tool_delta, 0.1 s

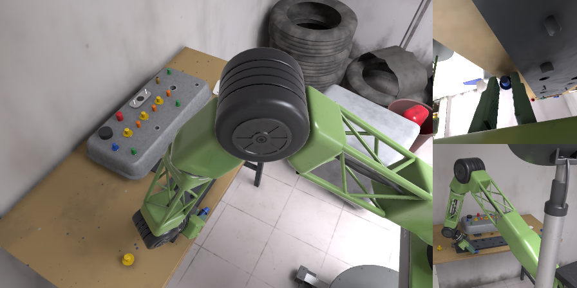R -44 923 472, 42 76 50, -76 0 64, 20. Camera 933, 0 77 63, 100 0 0

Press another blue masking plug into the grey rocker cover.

R500500506
